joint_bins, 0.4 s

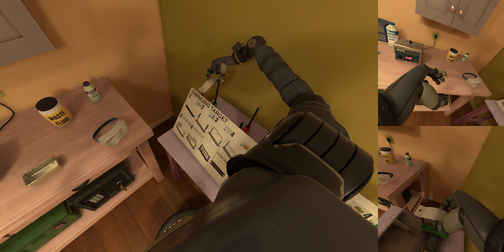R joints 6 63 12 77 94 -72 -11, 495 -522 245, -2 47 -88, 100 1 -1, 19, tips 15 24 124, 15 70 125, 6 45 62, -10 43 56, -22 42 51. L joints 19 104 -57 121 48 13 97, 428 331 277, 20 -79 -58, -97 -25 1, 38, tips 15 -20 124, 24 -73 126, 6 -73 125, -10 -40 66, -21 -39 59. Torso joints 770. Base. Head -40 54. Camera 106 -47 710, 44 -37 -81, -64 -76 0

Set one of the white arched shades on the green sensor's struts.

126 127 128 129 125 131 125 10 128 131 127 128 125 127 128 128 128 128 128 128 128 128 128 128 128 128 128 128 128 128 101 128 128 128 128 128 128 128 128 128 128 128 128 128 128 128 128 128 128 128 128 128
